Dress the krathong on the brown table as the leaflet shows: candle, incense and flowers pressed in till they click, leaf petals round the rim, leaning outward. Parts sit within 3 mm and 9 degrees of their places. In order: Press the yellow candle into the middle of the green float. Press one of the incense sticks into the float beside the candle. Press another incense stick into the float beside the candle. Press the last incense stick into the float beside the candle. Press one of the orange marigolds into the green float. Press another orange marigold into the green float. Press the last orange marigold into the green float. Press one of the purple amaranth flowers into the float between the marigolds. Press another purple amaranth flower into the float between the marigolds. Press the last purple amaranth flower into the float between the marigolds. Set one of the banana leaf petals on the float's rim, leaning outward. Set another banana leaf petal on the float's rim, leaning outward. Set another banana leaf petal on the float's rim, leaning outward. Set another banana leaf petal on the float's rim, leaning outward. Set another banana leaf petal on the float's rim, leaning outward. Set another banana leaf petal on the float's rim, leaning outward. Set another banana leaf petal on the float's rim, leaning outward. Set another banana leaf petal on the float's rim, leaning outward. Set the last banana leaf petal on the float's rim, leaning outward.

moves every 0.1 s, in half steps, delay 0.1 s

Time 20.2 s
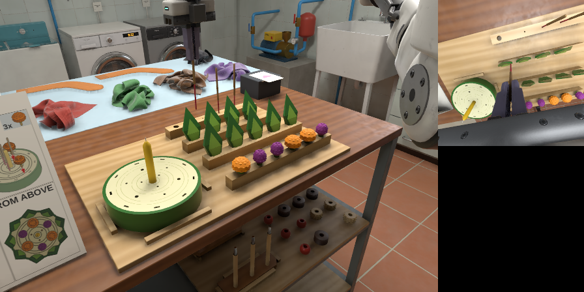C530 R484547435501600501580499559005e569499408

R488486375497498499500
R486490375
R481494375496500498500e486498500
R475500377e471512507
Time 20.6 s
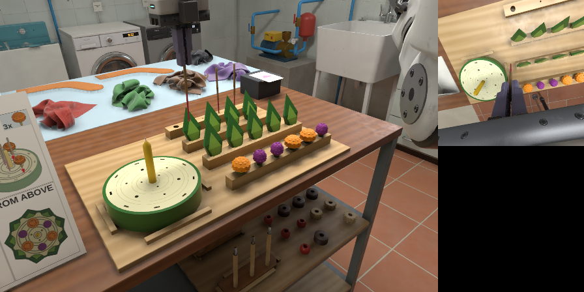C530 R482544410501600500580499560005e572494406

R468506377e458508506
R460514383
R453524391
R456538416
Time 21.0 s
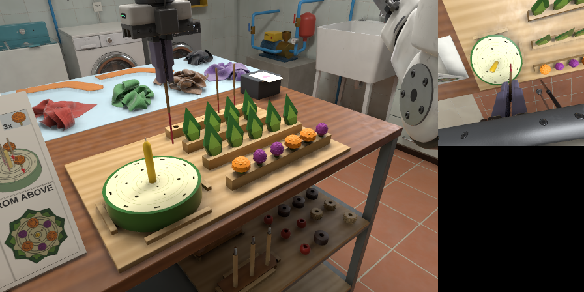C530 R475546385502600499580499560005e564495407

R462548444
R477550472
R491544490
R499526498
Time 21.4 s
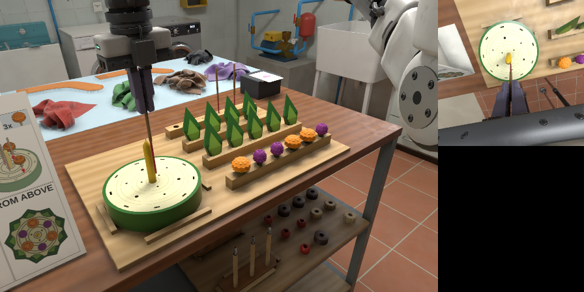C530 R469555375502600499580499560005e553497406

R502510499
hold
hold
R499508503
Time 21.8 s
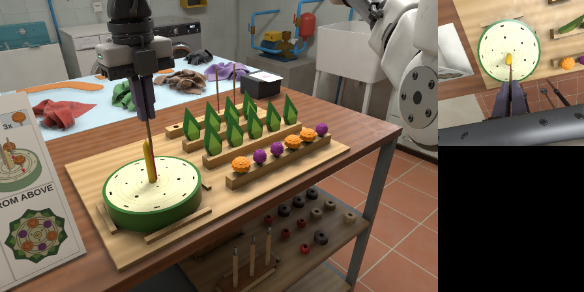C530 R469557375502600499580500560005e553498407

R498516504
R499520503
R500518500
R500516500
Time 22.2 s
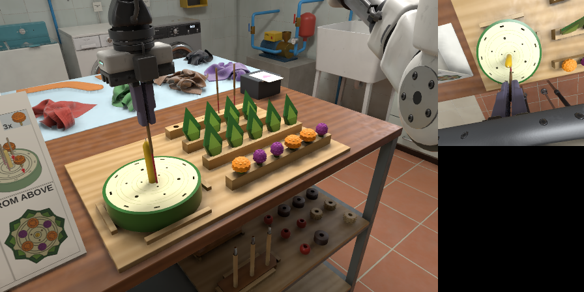C530 R469560375501600499580500560005e553500408

R500514500
R500516500
R498520501
R498524501
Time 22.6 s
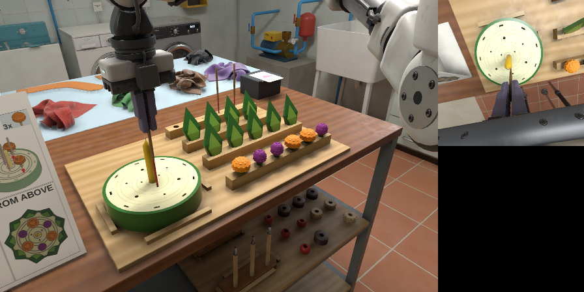C530 R469564375502600498580500560005e552501408

R500526500
R500526500
R499522503
R499516503
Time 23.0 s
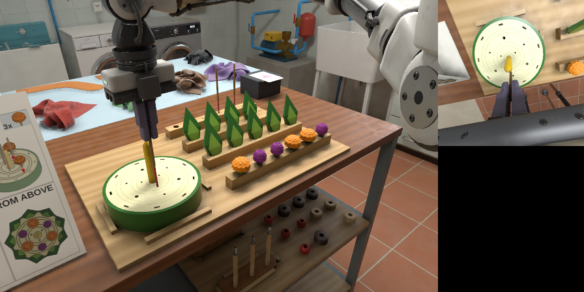C530 R469568375501600499580500560005e552503409

hold
hold
R499512503500500500517
hold
hold
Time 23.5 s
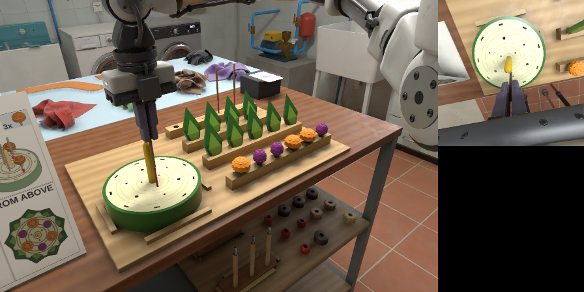C530 R469568375502600498580500560005e552503409

hold
hold
hold
R502486499
